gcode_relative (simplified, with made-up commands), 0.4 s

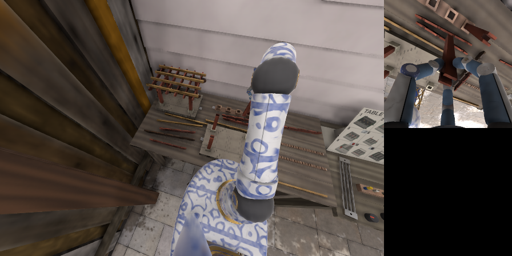R 601 -21 255, 1 0 -100, 1 -100 0, 19, tips 0 -16 147, 16 9 146, -16 9 147. Base. Camera 3 170 824, 47 14 -87, 29 -96 0

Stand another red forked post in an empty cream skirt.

G91 G1 X-82.2 Y-27.7 Z8.1 A0.0 B0.0 C0.0 S4.3
